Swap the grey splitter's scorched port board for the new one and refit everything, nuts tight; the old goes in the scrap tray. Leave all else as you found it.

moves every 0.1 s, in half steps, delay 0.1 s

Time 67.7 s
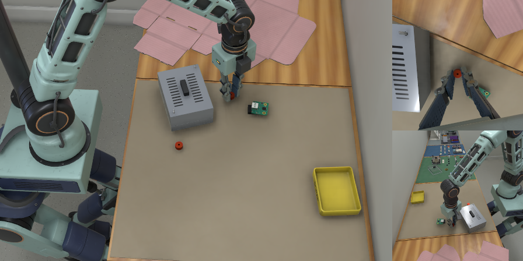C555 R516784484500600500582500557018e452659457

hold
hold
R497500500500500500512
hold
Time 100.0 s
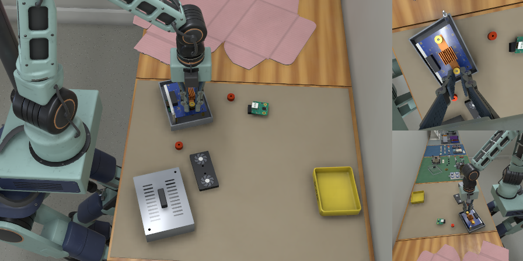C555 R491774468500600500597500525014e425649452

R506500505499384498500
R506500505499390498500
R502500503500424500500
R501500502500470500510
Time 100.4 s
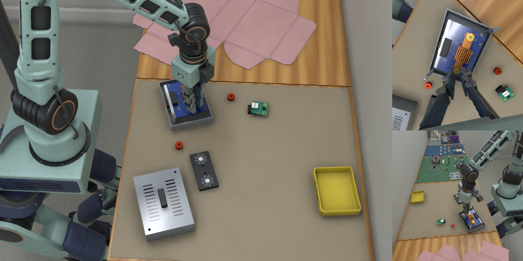C555 R492774469500600500545500589014e426649452

R499500498500534500507
R496500495500588500500
R494500495500612500500
R494500495500614500500e491500504
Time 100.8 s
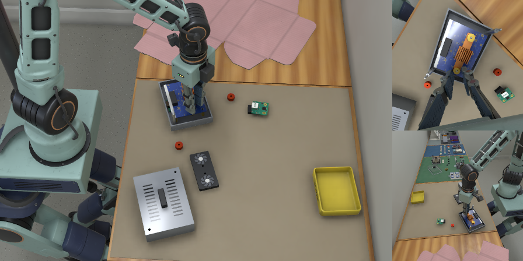C555 R491774468500600500582500557022e425649452

R493500498500616500500e490500507
R492500499500616500500
R493500500500616500500
R494500502500608500478
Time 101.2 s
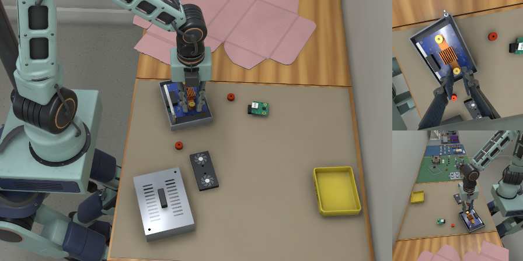C555 R490774468500600500599500484022e423649452

R495500504500574500500
hold
R502500499500466500500
R506500498500412500500e504500502
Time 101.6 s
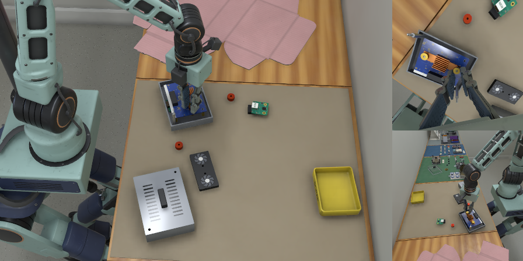C555 R489774468500600500584500446015e423649452

R508500497500388500500
R507500500500384500500
R508500501500384500500
R507500502500382500500
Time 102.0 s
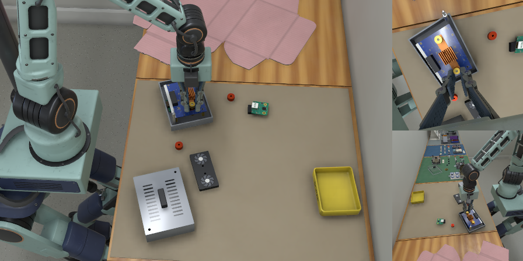C555 R491774468500600500597500524014e425649452

R506500505500382500500
R504500505500392500500
R502500503500424500500
R501500502500462500500
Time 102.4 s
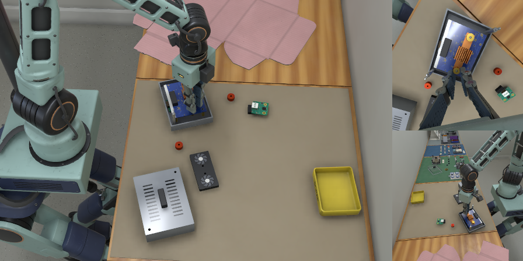C555 R492774469500600500548500587014e426649451

R500500500500486500500
hold
hold
R498500497500548500510e493500508
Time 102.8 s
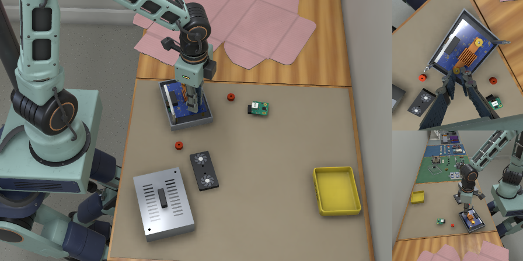C555 R492774469500600500539500592014e426649451

R496500495500596500507
R494500495500616500500
R494500495500618500500
R493500498500616500500
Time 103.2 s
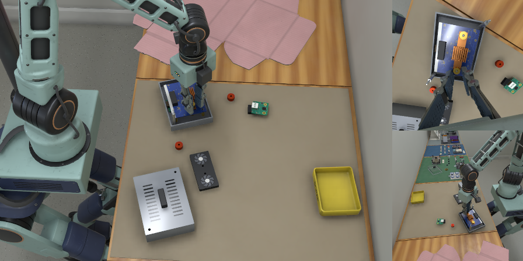C555 R491774468500600500593500537022e424649452

R493500500500614500500
R493500500500616500500e490500507
R491500502500610500478
R494500502500576500500
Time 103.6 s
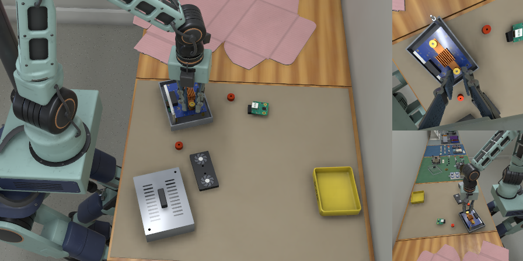C555 R489774468500600500590500456022e423649453

hold
R503500500500466500500
R506500498500412500500
R509500498500388500500
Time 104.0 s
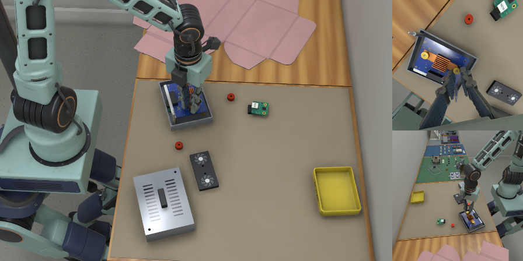C555 R489774468500600500592500462015e423649452

R507500500498384501500
R508500501498384501500
R507500502500384500500
R506500505500384500500e504500502
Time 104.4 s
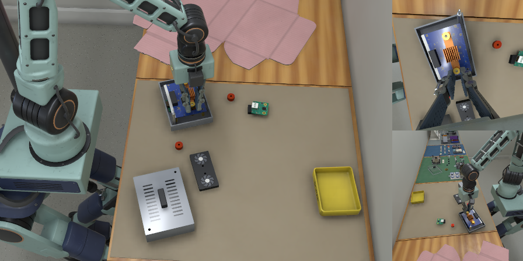C555 R491774468499600500589501545014e425649452

R505500506500390500500e502500503
R504500505502424499500
R501500502502470499510
R499500498500534500507
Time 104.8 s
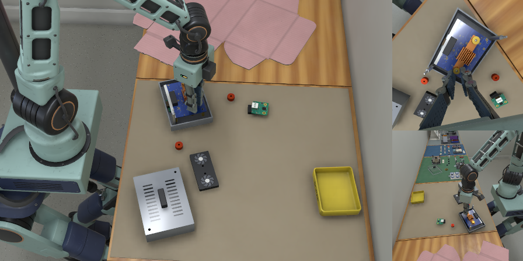C555 R492774469500600500543500590014e426649452

R496500495500588500500
R494500495500612500500
R494498495500616500500e490498503
R493500498500616500500e489498505
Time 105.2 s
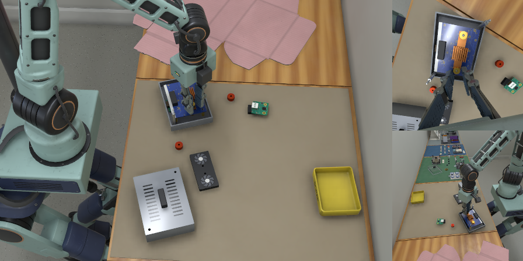C555 R491774468500600500588500548022e424649452

R492500499500616500500
R493500500500616500500
R494500502500610500478
R495500504500576500500
